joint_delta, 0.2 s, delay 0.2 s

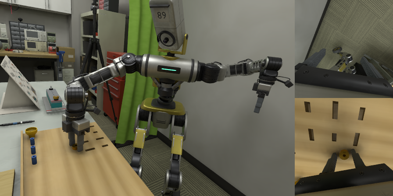R joints 44 51 -42 94 -116 101 58, 456 -322 30, 0 0 -100, 49 87 0, 45. L joints 80 128 -64 133 -73 99 -112, 170 450 207, 0 0 -100, 87 -50 0, 110. Torso joints 313. Base. Camera 1013 -12 441, -95 -9 -30, -12 99 11

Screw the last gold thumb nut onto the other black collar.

R500500500500500500500472
